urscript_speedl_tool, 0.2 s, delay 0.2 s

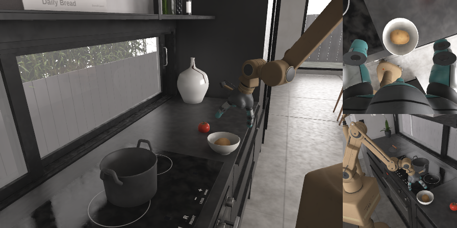R 256 372 991, -22 92 31, 94 11 34, 133, tips 0 -78 120, 69 40 120, -66 38 120. Camera 577, -1 35 94, 100 3 0

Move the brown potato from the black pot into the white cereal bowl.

speedl(in_tool([-0.011, 0.004, -0.029, 0.02, 0.06, 0.01]), a=5)
rq_move(0)
set_thumb([0.000, 0.000, 0.000])
set_index([0.000, 0.000, 0.000])
set_middle([0.000, 0.000, 0.000])
